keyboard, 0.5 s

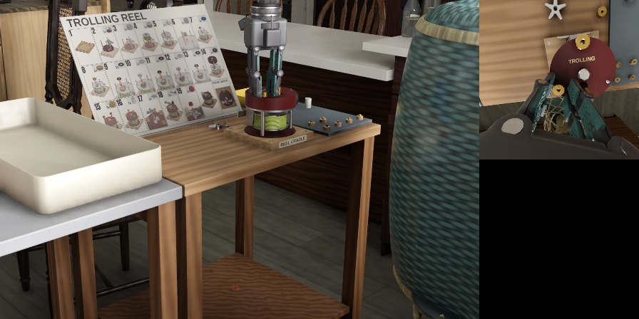R 56 341 1481, 0 100 1, 95 0 32, 27. Camera 473, 0 33 95, 100 -1 0

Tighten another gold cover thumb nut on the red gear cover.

> s1 q61
